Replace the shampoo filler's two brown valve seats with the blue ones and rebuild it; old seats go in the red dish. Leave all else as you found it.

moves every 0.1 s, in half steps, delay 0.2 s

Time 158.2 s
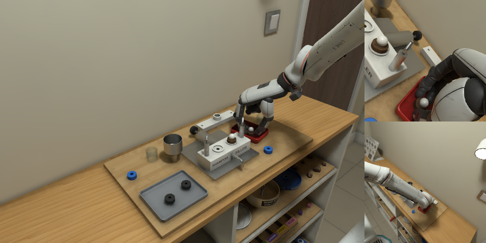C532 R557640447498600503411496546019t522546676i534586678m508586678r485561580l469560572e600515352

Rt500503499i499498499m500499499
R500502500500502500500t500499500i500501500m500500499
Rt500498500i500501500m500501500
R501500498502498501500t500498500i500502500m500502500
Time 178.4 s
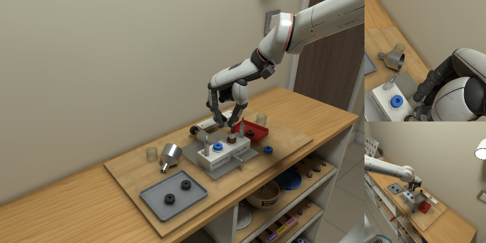C532 R528615417500600502412499548006t521551677i535577679m509579677r486559582l470559575e602509321

R491520486
R498510495
hold
hold
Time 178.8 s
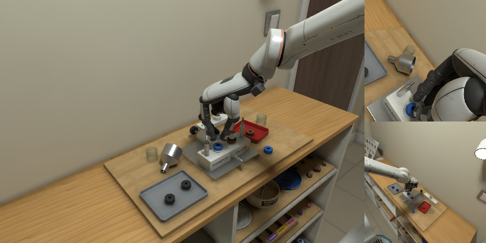C532 R524621413500600502412499548006t521551677i535577679m509579677r486559582l470559575e601509322

R502508501
R502516501t503509497m500499500r500501499l500500499
R502518501
R502514501
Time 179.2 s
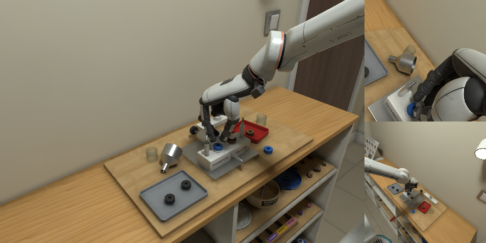C532 R524623413500600502412499548006t522551677i535577679m509579677r486560582l469559574e601509323

R503508499
R501504498
hold
hold
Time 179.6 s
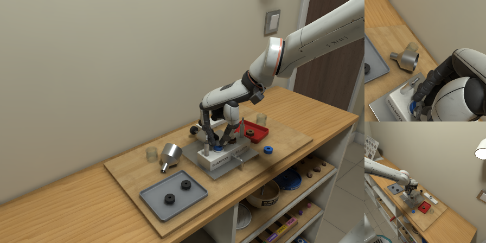C532 R524625413500600502412499548006t522551677i535578679m509579678r486560582l469559574e600509324

Rt502506498i498495498
Rt501502500i499498500m500499500
Rt500499500i500501500m500501500
Rt500499500i500501500m500502500
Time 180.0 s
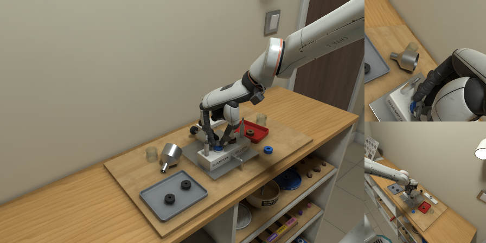C532 R524625413499600502412499548007t522550677i534578679m509579678r486560582l469559574e600509324

R502498501t500499499i500502499m500503500
Rt500498500i500503500m500503500
R502492501t500495500i500507500m500506500r500499502l500499502
R501484498t500490500i500514499m500511500r500500504l501497504
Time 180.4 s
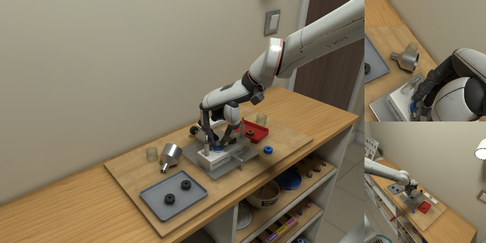C532 R524625414500600502412499548011t522548677i534580679m509581677r486560582l469559574e600509324

R501472498t500486500i499517500m500515501r500500506l501497505
R504466502t500484500i499517500m500517501r500499505l501497505
R519470515t500488500i500512500m500513500r499500504l501498504
R536480525t500494500i500507499r499500503l501500502
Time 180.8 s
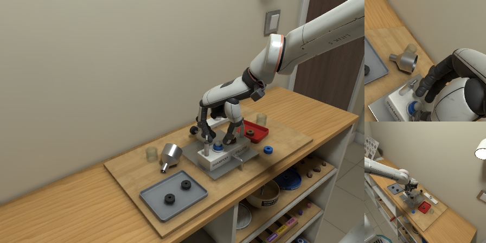C532 R524621413499600502412499548037t522537677i534596679m509595678r486560587l470556578e602509321

R545492530r500500503l501500502
R544502532l500501502
R533508524r500499502
R520510513r500499502l500501502
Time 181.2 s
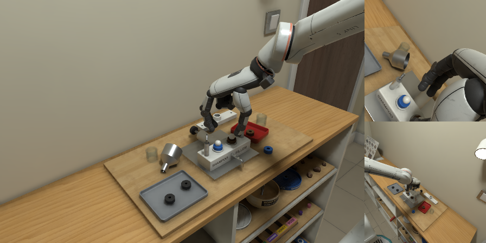C532 R531617419499600502412498548055t521528677i534605678m509605678r486559591l470554582e602509322

R509508505
Rr500499501
Rr500499501
hold
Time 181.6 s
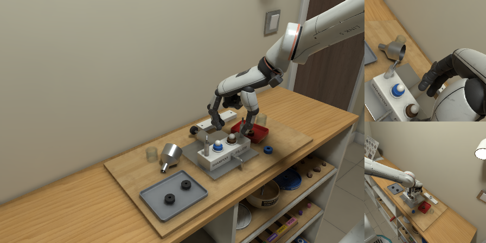C532 R535619422499600501412499548056t521528677i534605678m509605678r486558593l470555584e601509324

R501502498t500503500i500498500m500498500
R503518499t500506500i500495500m500495500
R504536497
R503540499t500505500i500495500m500495500
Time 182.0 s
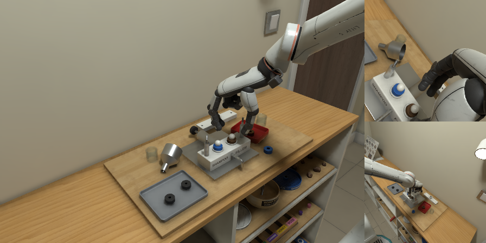C532 R535621421500600502412499548051t522531677i534603678m509603678r486557594l470555585e601509324

R502530501t500504500i500496500m500495500
R501518498t500504500i500496500m500495500
R501510498t500504500i500496500m500495500
Rt500505500i500496500m500495500
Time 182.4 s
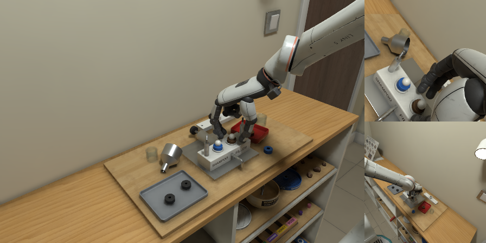C532 R535628422500600501412499548040t522536677i534598678m509597678r486557594l470555585e600509328

Rt500505500i500496500m500495500
Rt500505500i500495500m500495500
Rt500505500i500495500m500495500
Rt500505500i500495500m500495500
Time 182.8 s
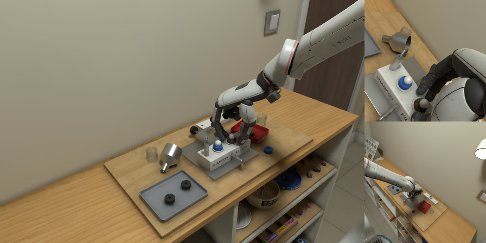C532 R535628421500600502412499548028t522542677i534592678m509590678r486557594l470555585e600509328

Rt499505500i500495500m500500499
Rt499501499i500495500m500500499
Rt500503499i500499500m500498499
Rt501508498i499498499m500495499r500500498l500500498
